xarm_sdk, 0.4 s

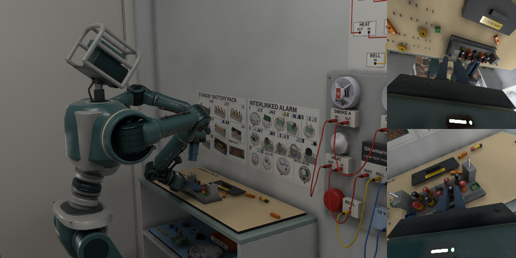R 413 -19 58, 87 -23 -44, -26 -97 0, 13. L 470 122 144, -26 -18 -95, 10 -98 16, 18. Base. Camera -473 -1561 646, 48 85 -19, 87 -50 -3
right.set_servo_cartesian([412.8, -19.2, 57.6, -179.6, -64.1, -15.4])
right.set_gripper_position(98)
left.set_servo_cartesian([470.0, 121.6, 144.4, 170.5, 15.8, 3.2])
left.set_gripper_position(136)
base.move(0.0, 0.0, 0.0)

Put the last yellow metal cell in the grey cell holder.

right.set_servo_cartesian([412.7, -19.1, 63.7, -179.6, -64.1, -15.4])
right.set_gripper_position(214)
base.move(-0.2, -0.1, 0.0)
